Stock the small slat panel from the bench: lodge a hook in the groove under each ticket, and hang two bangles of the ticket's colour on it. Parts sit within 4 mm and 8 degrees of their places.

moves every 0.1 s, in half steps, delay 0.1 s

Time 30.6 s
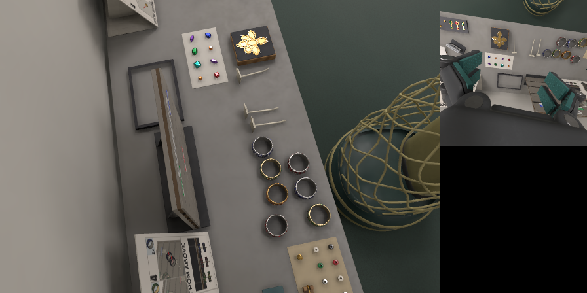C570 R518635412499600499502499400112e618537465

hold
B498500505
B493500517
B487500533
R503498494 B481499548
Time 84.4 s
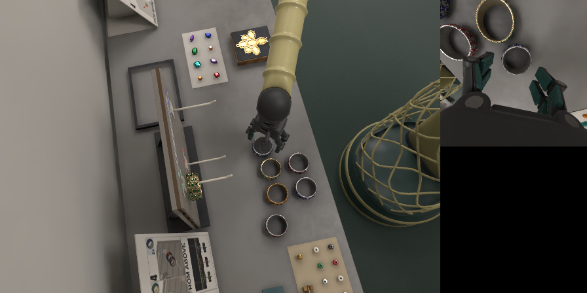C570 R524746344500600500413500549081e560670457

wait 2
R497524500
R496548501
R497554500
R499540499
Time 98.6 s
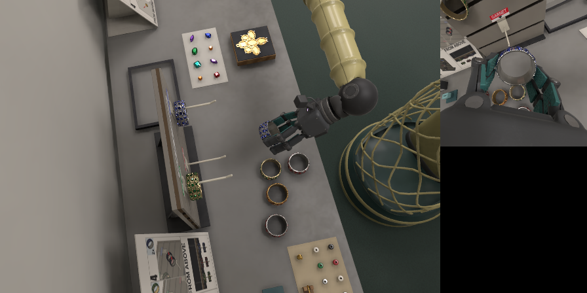C570 R524709335420557484519550584067e566681464

R445458544495496540500
R444462543495496540500
R442464542495496537500
R440466539495494537500
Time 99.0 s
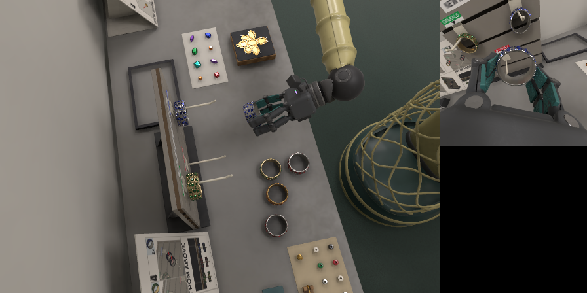C570 R513702343409536481504556583067e569678473

R442470533495494534500
R452480523496496527500
R462488513497498520500
R473494505499500516500
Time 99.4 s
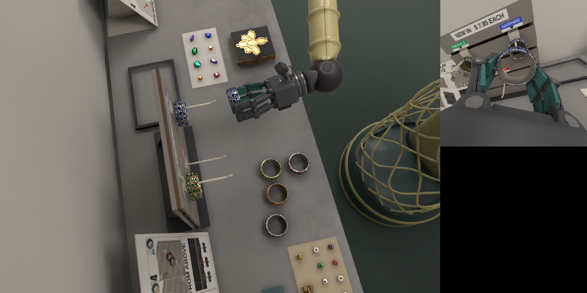C570 R502696350404514477489557581067e573676481

R483496500499500510500
R492498500
hold
hold
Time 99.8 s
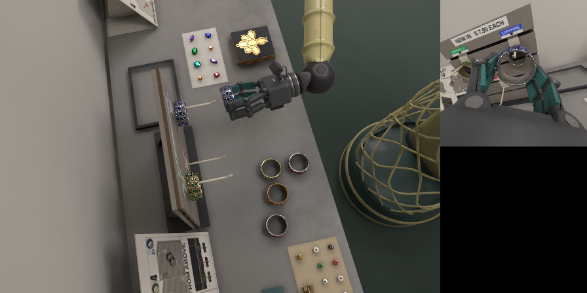C570 R498696350403508476485557581067e574677481

hold
hold
R467502490497506511500e493524476
R433508482495512520500
R423520478497510514500
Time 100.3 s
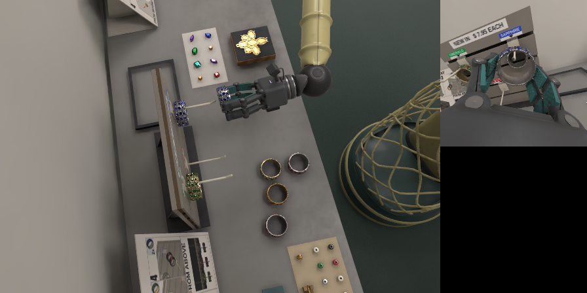C570 R494696349402503479485558580067e573679480

R435524484500504506500
R460518492
R483512497
R493510499
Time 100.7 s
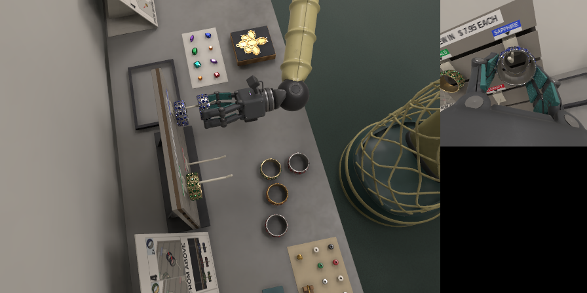C570 R482700347402499482485557580067e570683472

R499510499500500500514
hold
hold
hold
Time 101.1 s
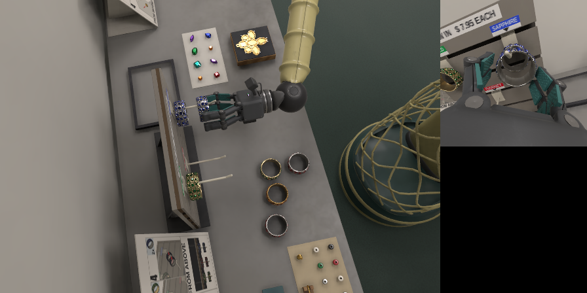C570 R481702347402499482485557580081e570684471

hold
hold
R530496504503494491500
R559496508504488482500
R579498510507488473500
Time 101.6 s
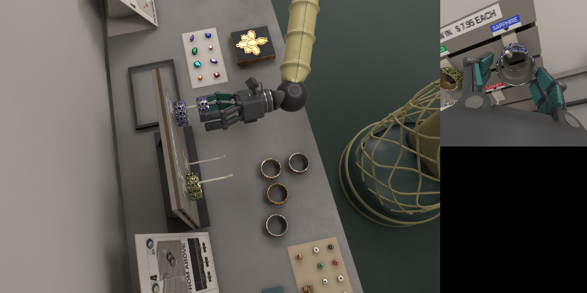C570 R483702347402501481485557581081e571683473

R583504503510492467500
R582516491511498466500e502486510
R578526481512502465500
R578532475512502465500
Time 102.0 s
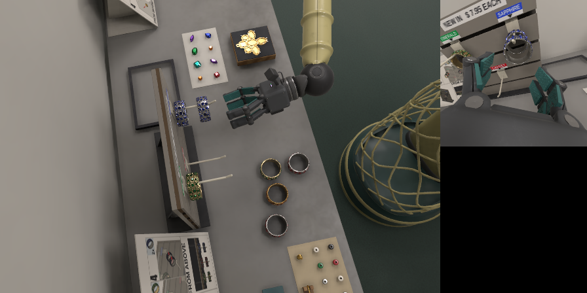C570 R500703348406523476492555583081e573677479

R573532474512502465500
R572536472514502463500
R572538470514502463500
R572540470515502464500
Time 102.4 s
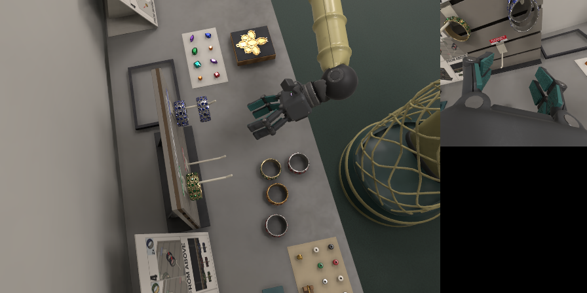C570 R516710343415548480507548588081e569677474

R570540468514502463500
R569542470514502463500e481518448
R566546470514502463500
R566548470512502465500
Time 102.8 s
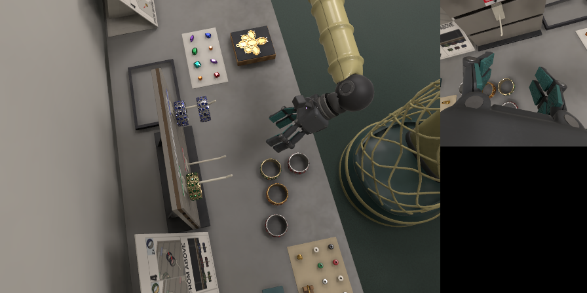C570 R532720336432572488520534592081e564680461

R563548470514504466500
R561552472515504464500
R558556473514502463500
R552560475512502465500e498536453
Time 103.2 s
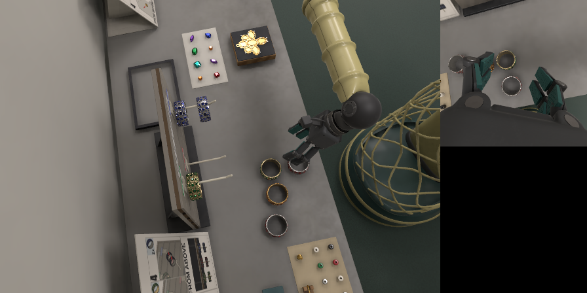C570 R544730330450586496528521594081e562684452

R546560478512502467500
R532556484511502472500
R520546488507502479500
R511532494504500484500
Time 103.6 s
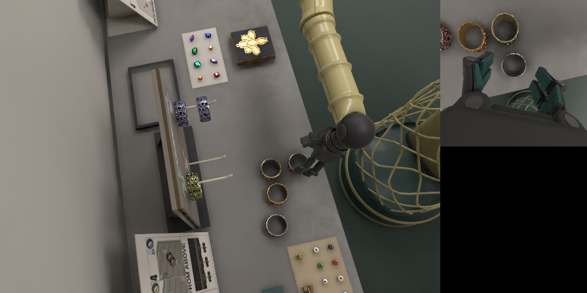C570 R554743326473596505533504594081e562691442

R506520500504500490500
hold
hold
hold
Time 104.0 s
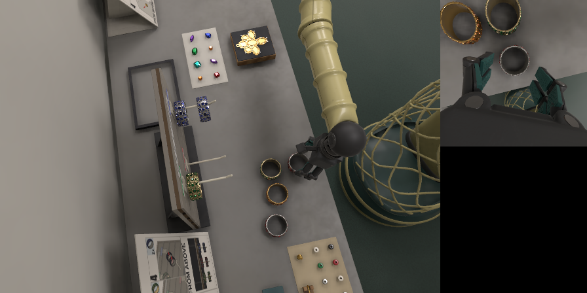C570 R555747325479598508533500594081e562692441

hold
hold
R493514501496500490500
R486526503493500482500
R487536504491500477500e514522520
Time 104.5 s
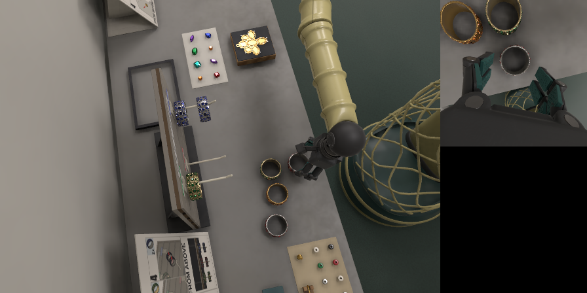C570 R554749326484598506533500594081e563693443

R494538500491500477500
R500532500493500482500
R501520499494502489500
R501512499497500494500
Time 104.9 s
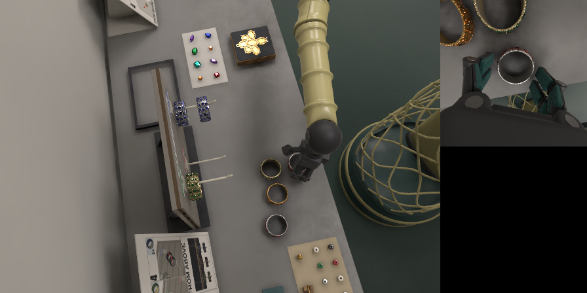C570 R552756326497600501533500594081e565697445

hold
hold
R500498500500500500480
hold
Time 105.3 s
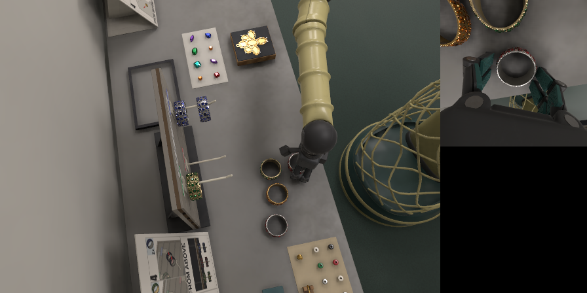C570 R553757326500600499533501594081e565697445

hold
hold
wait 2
R494480500499500507500
R489458500497500514500
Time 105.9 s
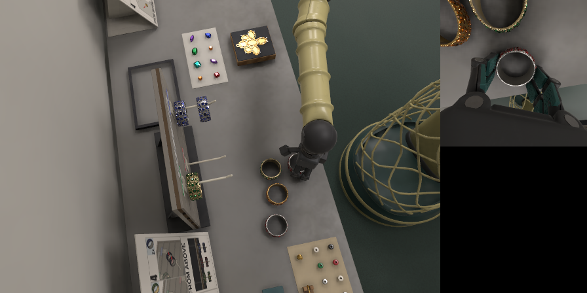C570 R552757326500600499533501594068e565696446

R479452502495498526500
R470458502495496534500e497482517
R465464502495498537500
R460468500493498538500
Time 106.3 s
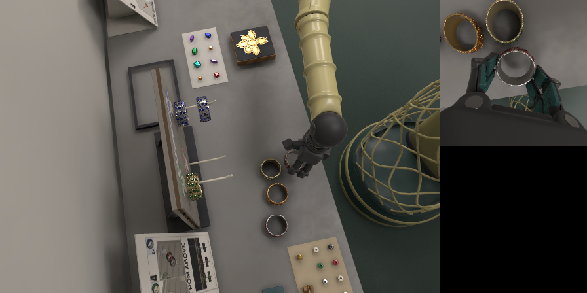C570 R548748326483598496531509595068e564693448

R456474502493496538500
R456476502492496537500
R453478502492498537500
R452480501493498538500e506500517
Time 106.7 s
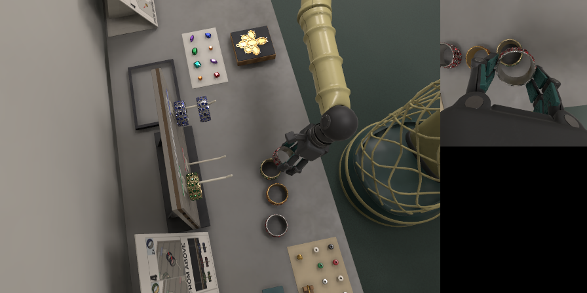C570 R539742327457590491525521595068e564689452

R452484501493496538500e507504515
R452484501493496538500e507504515
R451486502493498538500
R452488501493498538500
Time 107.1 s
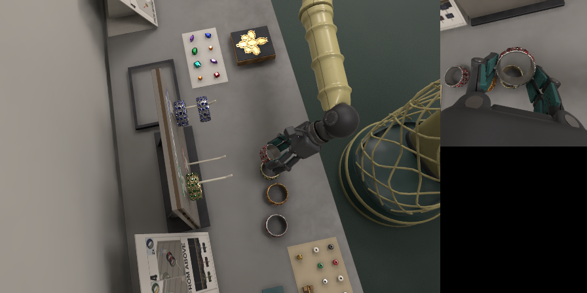C570 R527738327432572485514532594068e565689455

R452490501493496538500
R452490501492496540500
R450492499492496540500
R452492498493496538500
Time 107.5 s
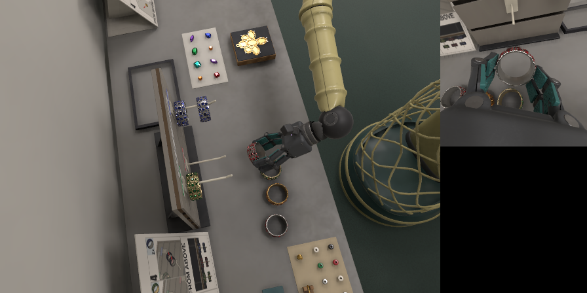C570 R518736327417553481503539592068e566691457

R452494498493498538500
R455496498493498535500
R463498498495498528500
R472498497496498521500
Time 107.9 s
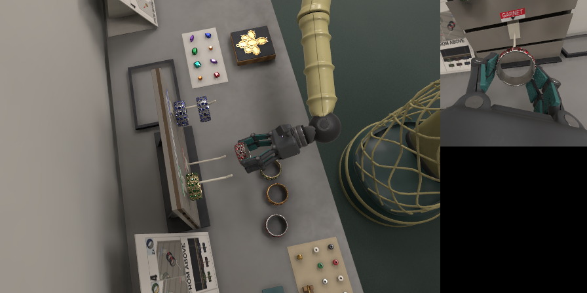C570 R507734327407528477490542590068e567693457

R483498497496498516500
R489500497499498510500e506512500
R496500499500500506500
hold
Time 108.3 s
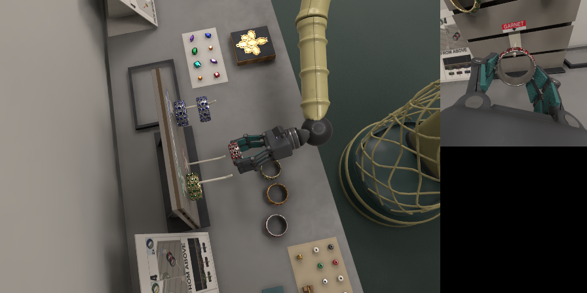C570 R502734326404515475484542589068e568696456

hold
hold
hold
R472500492499504510500
R443502486496508521500
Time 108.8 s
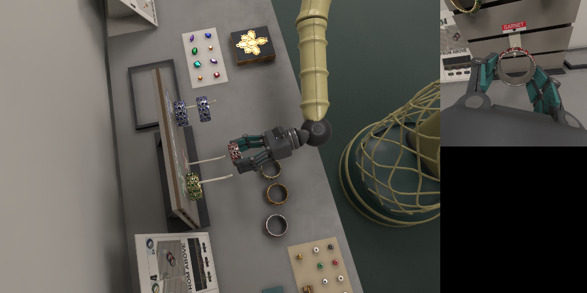C570 R502734326404515476484542589068e568696456

R428506482496510521500
R425506482497508517500
R425504485
R426506487
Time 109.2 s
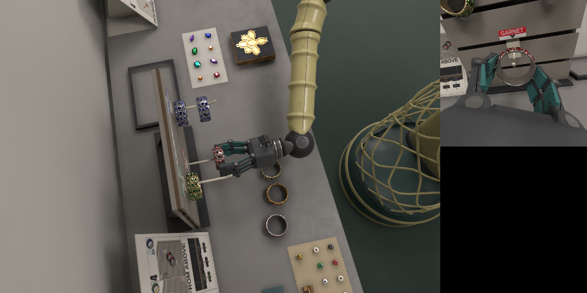C570 R486735323402500482483542589068e566699444

R433510488500500500500
R446514489
R466512492
R482510496
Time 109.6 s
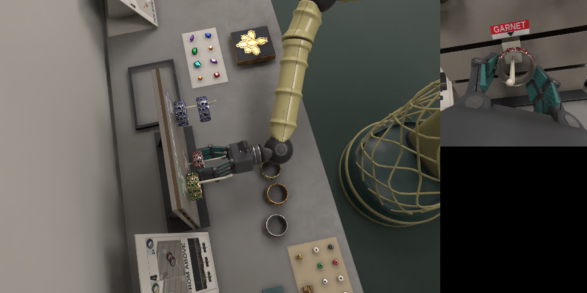C570 R473738320402499482483542589068e564699438

R493508499e504510496
R499508499500500500514
hold
R501502499
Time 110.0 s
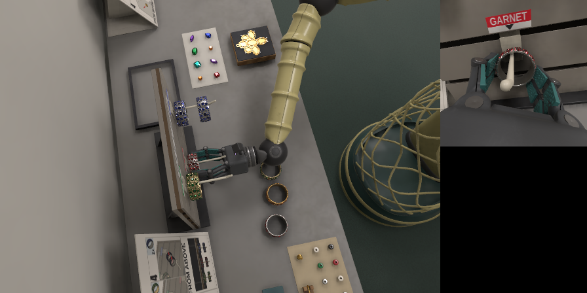C570 R471739320402499482483542589072e565701438

hold
hold
hold
hold
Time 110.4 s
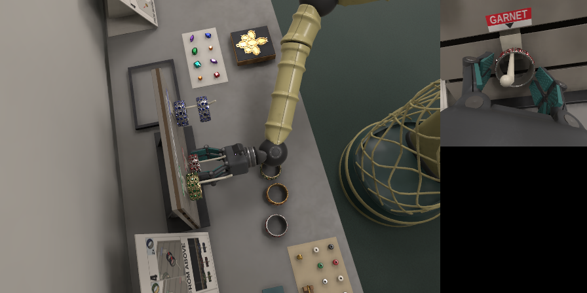C570 R471740320402499482483542589082e565701438

hold
hold
hold
R531498505501496490500
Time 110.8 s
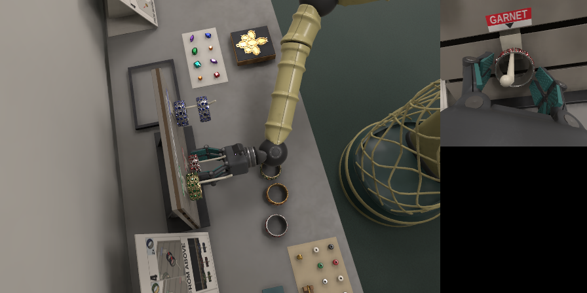C570 R471740320402499482483542589082e565701438

R562498511504490479500
R584494517507486473500
R592494517507484470500
R589498515508484469500
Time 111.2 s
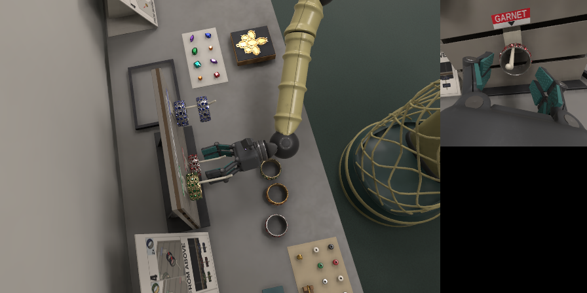C570 R483740322404512476483542589082e566697447

R578500512512484470500
R557500508518482476500
R538498504521478479500
R528498503524478479500
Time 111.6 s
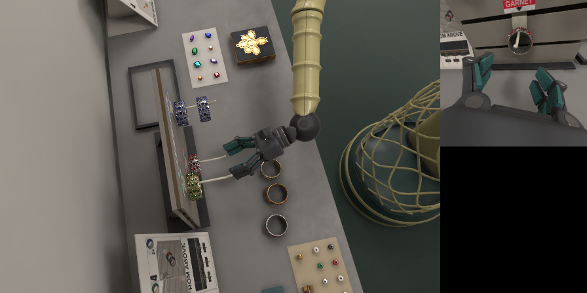C570 R499739325412534467481538591082e566689458

R528496503524478479500e492452520
R528496503524478479500
R530496501524478479500
R528494500525478480500
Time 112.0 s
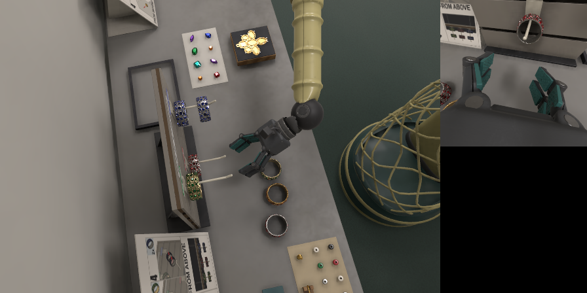C570 R506739325426554461470524592082e564676463

R528496500525478480500
R528496500524478479500
R530496501524478479500
R528496500524478479500
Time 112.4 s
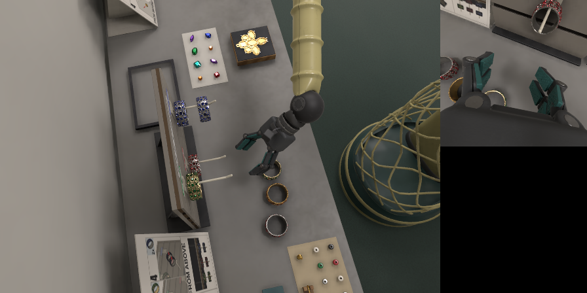C570 R511738325439569461459515590082e561668462

R530496498524478479500
R530496498525478480500
R528498500525478480500
R530498498524478479500e487468473
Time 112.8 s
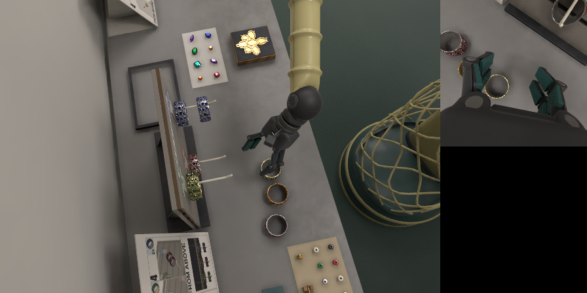C570 R519738325458584467445505584082e558656458

R530502498524478479500e487478468
R527506498525478480500
R527510498525478480500
R524512498525480480500
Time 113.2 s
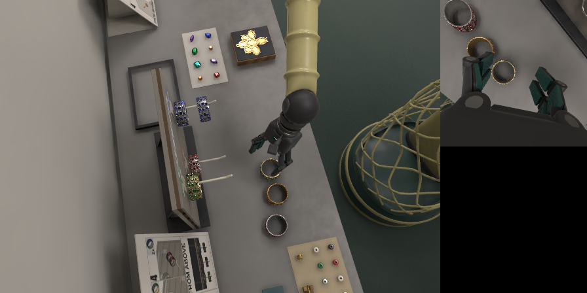C570 R525739325475594477433501574082e555651451

R521518498525480480500
R516520498522480480500
R510522498521480481500
R506518500517484486500
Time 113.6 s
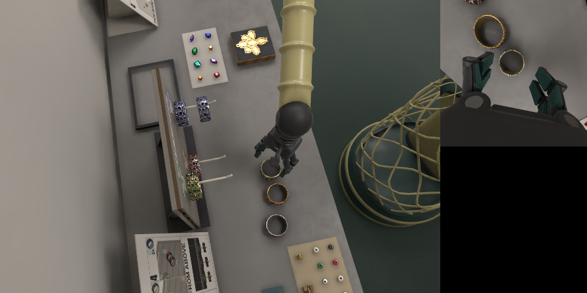C570 R529743325492599491423500563082e553650442

R504514499513490490500
R503510500510494493500
R503506500507494496500
hold
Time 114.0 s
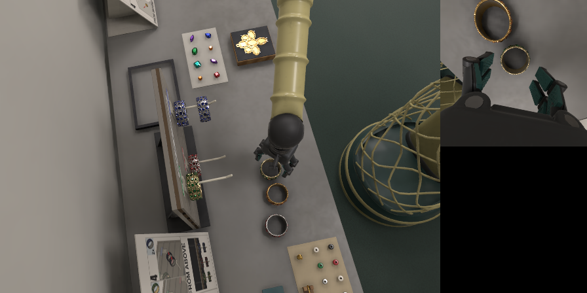C570 R530746325500600499418500557082e551650437

hold
hold
hold
hold
R500526500
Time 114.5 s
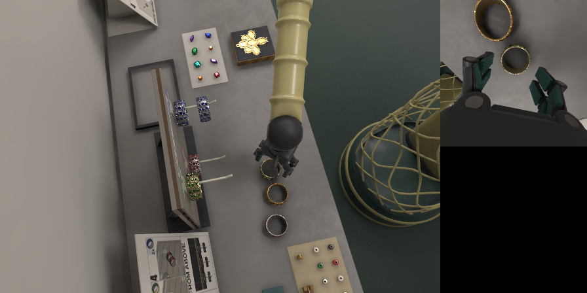C570 R530746325500600500417500556082e551650437

R499550501e501530496
R500556500
R500542500
R501522499
